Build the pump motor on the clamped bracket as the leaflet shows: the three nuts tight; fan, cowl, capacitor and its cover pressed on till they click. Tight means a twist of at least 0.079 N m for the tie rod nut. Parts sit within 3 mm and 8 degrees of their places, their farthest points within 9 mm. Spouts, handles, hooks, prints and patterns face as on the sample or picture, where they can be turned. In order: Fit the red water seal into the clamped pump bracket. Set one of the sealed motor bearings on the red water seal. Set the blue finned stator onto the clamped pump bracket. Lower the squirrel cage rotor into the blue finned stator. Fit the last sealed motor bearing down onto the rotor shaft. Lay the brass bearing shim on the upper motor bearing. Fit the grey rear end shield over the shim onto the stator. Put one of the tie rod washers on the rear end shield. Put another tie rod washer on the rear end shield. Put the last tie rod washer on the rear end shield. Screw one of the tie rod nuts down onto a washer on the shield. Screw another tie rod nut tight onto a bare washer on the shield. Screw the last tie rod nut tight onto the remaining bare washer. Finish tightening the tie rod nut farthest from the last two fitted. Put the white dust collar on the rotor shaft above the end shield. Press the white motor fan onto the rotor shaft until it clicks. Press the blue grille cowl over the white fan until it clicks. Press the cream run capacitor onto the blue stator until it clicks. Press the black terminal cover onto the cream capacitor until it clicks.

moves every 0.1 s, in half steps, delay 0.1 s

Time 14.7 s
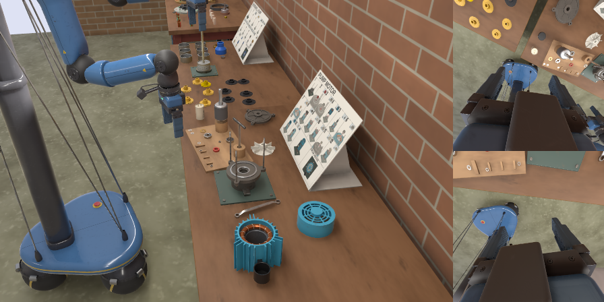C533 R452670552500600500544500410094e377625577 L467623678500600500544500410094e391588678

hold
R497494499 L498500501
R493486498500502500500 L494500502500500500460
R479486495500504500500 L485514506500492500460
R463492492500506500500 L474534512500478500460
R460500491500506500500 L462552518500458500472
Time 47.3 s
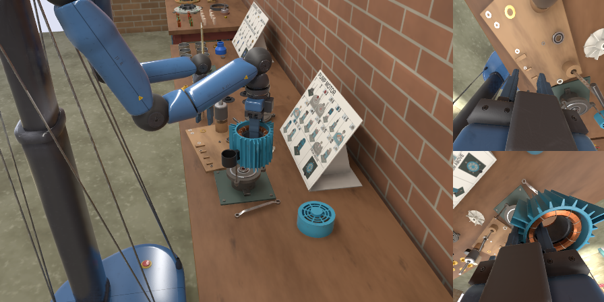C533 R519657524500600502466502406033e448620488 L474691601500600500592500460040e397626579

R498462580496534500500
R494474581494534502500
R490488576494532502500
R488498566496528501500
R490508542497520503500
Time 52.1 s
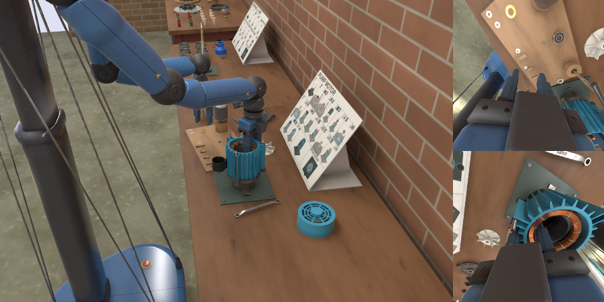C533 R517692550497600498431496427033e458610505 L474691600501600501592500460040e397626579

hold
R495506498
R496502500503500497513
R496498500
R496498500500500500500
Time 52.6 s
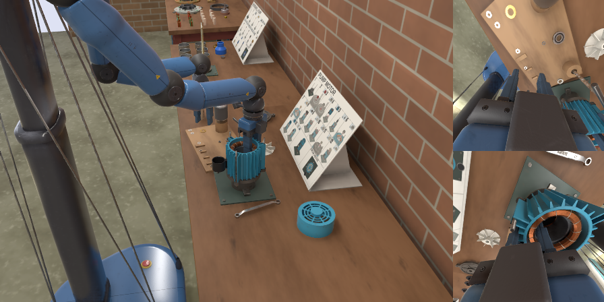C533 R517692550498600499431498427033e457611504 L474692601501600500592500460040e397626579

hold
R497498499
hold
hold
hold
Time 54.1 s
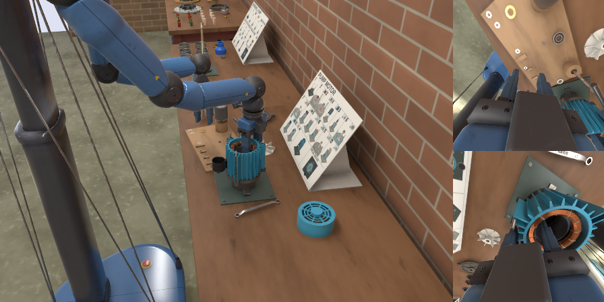C533 R517692550498600499431498427046e457611504 L474691601501600500592500460040e397626579

R500458500
R502438499
R502422495 L500496500
R513416482 L502482506
R521422464 L508466516500498500489
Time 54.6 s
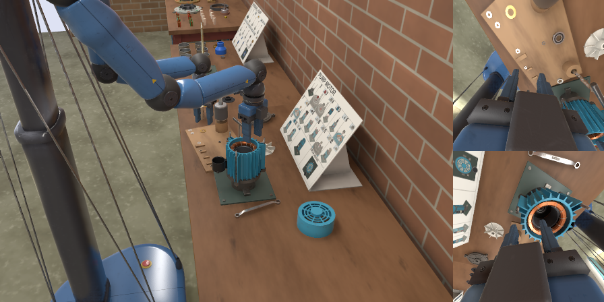C533 R518676549499600499431498427046e455613502 L474691601501600500592500460040e397626579

R532432443 L519456540507496497500
R542442424 L533450565517496494500
R550452415497500499500 L542446578524496491500
R552458410494498496500 L545442586530494489500
R550460411493498494500 L541444587532492488500
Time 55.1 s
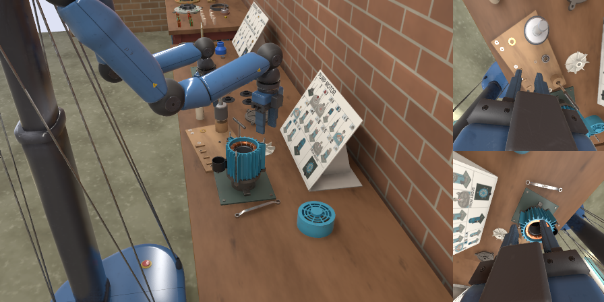C533 R528659530499600498432498427046e458613496 L482677616506599514593500463029e403626580

R548458412493498492500 L536446585530492489500
R547456410493498492500 L528458569519496495500
R547456408493498492500 L521472552509498497500
R547458410493498492500 L512492532504500499500
R546458410493498492500 L506506515
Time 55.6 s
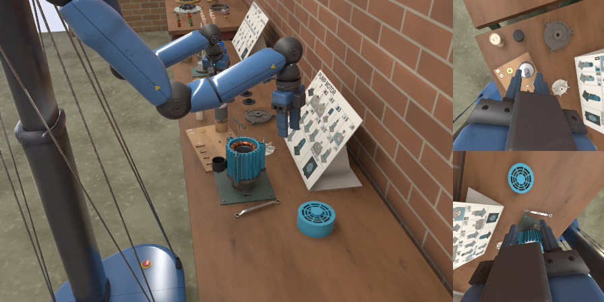C533 R542647505507599492433499426046e464612488 L490666635512594532595500467029e411626584

R545458409493498492500
R545458409493498492500 L500502500
R545458409495498491500
R546460410495498491500
R541464416493498492500
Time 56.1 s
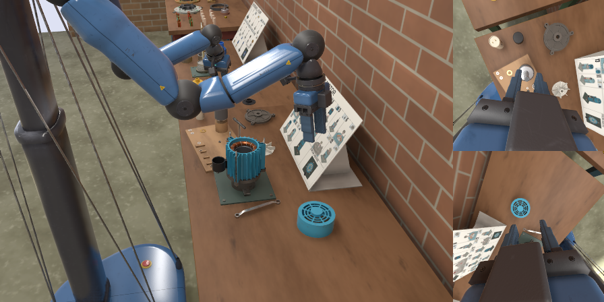C533 R555636479514598487434500424046e471608480 L491667636511594533594500467029e412626585

R537468427493498492500
R527478447
R517488466497498497500
R509494484
hold
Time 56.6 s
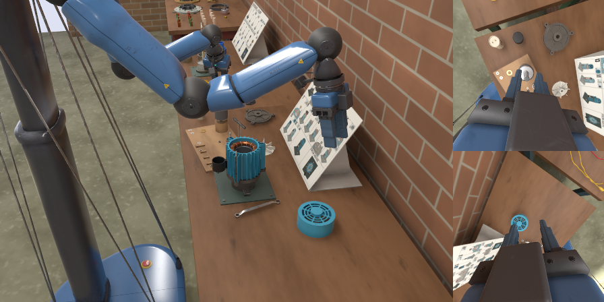C533 R563630464519597483436500423046e477603473 L491667636511594533594500467029e412626585

hold
hold
hold
R499500498 L500514500
L498530501
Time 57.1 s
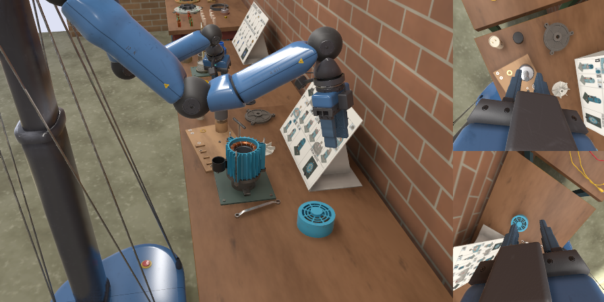C533 R563630464520597483436500423046e477603473 L491668636511594533594500467029e412626585

L498540501
L500544500
L500544500
L500542500
L498532501
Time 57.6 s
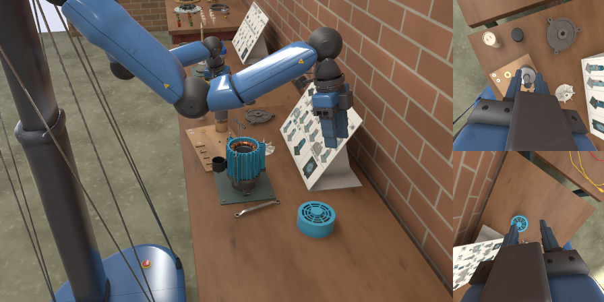C533 R563630463520597483436500423046e477603473 L491680637511594533594500467029e411626584

L498520501
L500510500
hold
hold
L499498498500500500477
hold
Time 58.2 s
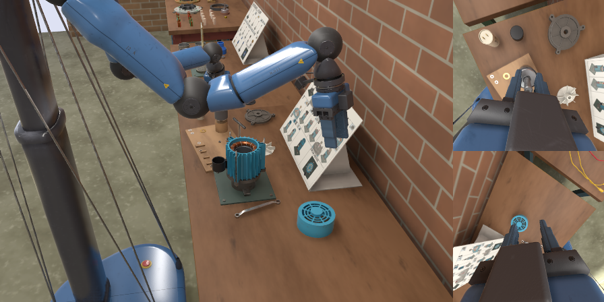C533 R563630463520597483436500423046e477603473 L491684637511594533594500467029e411626584

L498500501
hold
L500500500
hold
hold
hold
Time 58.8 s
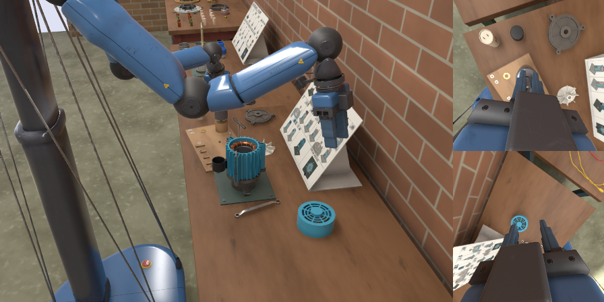C533 R563630463520597483436500423046e477603473 L490684637511594533594500467013e411626584

L500482500
L500460500
L502430499
L500408496
L501404480
L506412464
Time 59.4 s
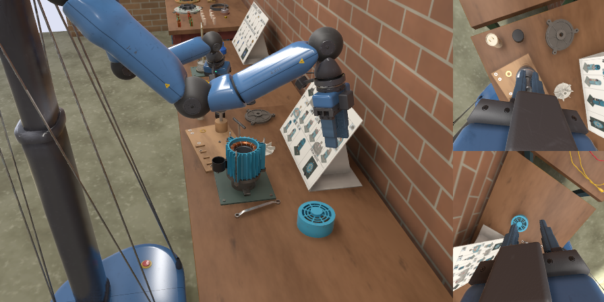C533 R563630464519597483436499423046e477603473 L490671636511594532594501467013e412626585

L512424440500508500500
L516432422500518500500
L517442408501526497500
L519450401501528497500
R497498499 L518452399500528500500
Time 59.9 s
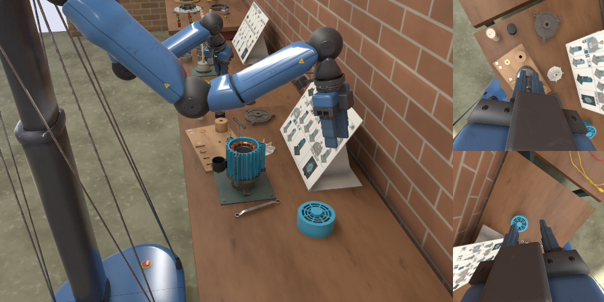C533 R563630464519597483436499423046e477603473 L494653619515594531590500456013e412626583

L521454401500530500500
L524458399499530498500
L524464397499530498500
L525466395499530498500
L525470395500530500500
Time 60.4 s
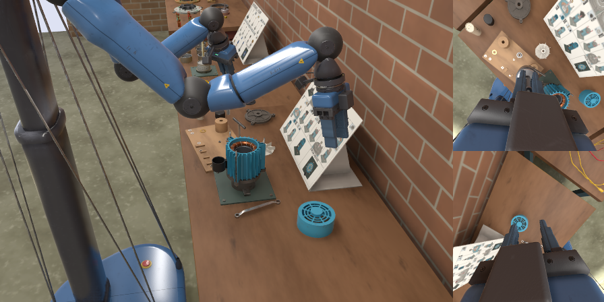C533 R563630464520597483436499423046e477603473 L500642592523594525574500433013e416625579

L525474395500530500500
L524478393499530498500
L526482392499528498500
L525488395499528498500
L523498402499524498500
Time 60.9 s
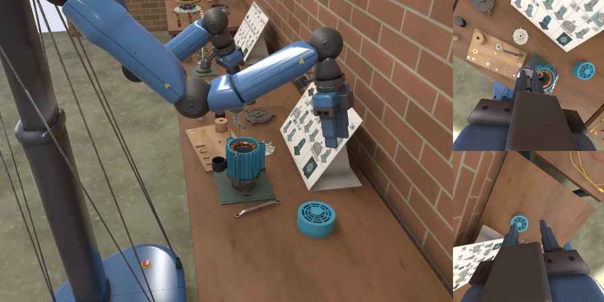C533 R563630464520597483436499423046e477603473 L507638563529594518553500415013e425623573

L520510416500520500500
L514524441
L506536466
L501550487
L497556497
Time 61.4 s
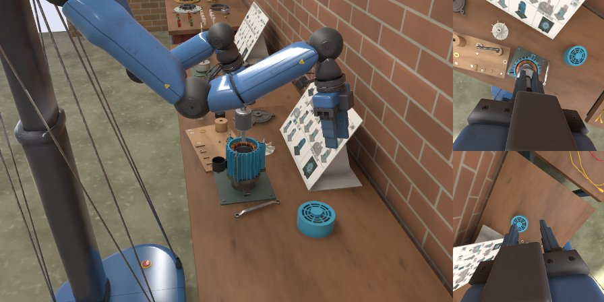C533 R563630463519597483436500423046e477603473 L512644543531594514540500409013e428621567

L496548501
L497534499
L497516499
hold
hold
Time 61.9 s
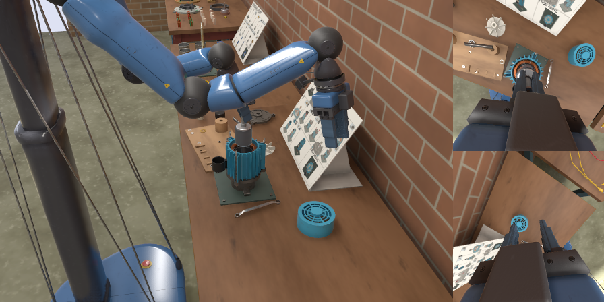C533 R563630464520597483436499423046e477603473 L512657543531594514540500409013e424623569

hold
hold
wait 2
L496492500
hold
hold
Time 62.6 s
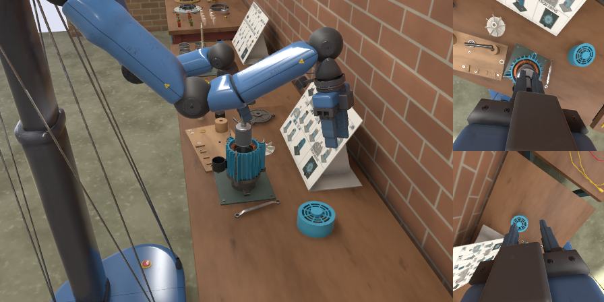C533 R563630464520597483436499423046e477603473 L512656543531594514540500409013e424623569

hold
L497502499
L498512501
L498522501
L497526499
L496522500
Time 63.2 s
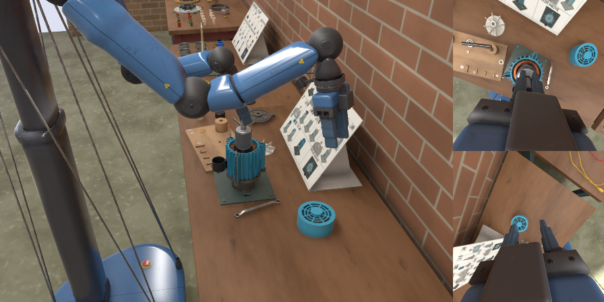C533 R563630464520597483436500423046e477603473 L512660543531594514540500409013e424623569

L497514499
L497510499
L497508499
hold
hold
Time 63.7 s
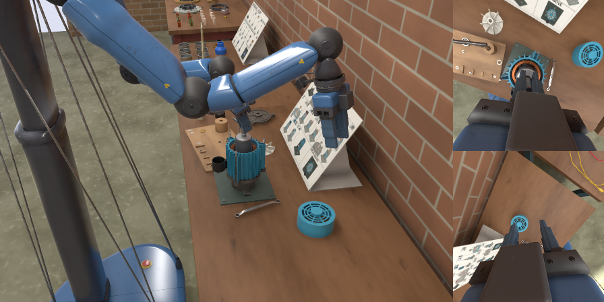C533 R563630464520597483436500423046e477603473 L512667543531594514540500409013e423623570

hold
L498506501
L498520501
L496526500
L497524499
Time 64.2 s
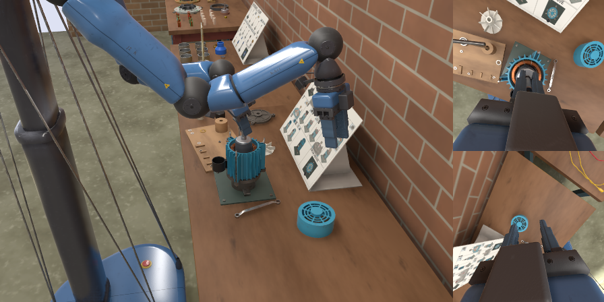C533 R563630463520597483436500423046e477603473 L512670543531594514540500409013e422623570

L496530501
L496536501
L498534501
L498532501
L496528501
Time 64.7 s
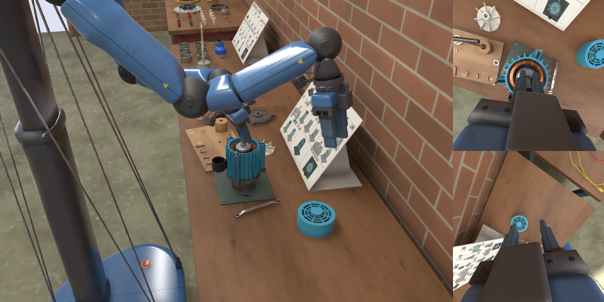C533 R563630463520597483436500423046e477603473 L512676543532594514540500409013e422623570

L494528502
L494526502
L493526503
L493528503
hold
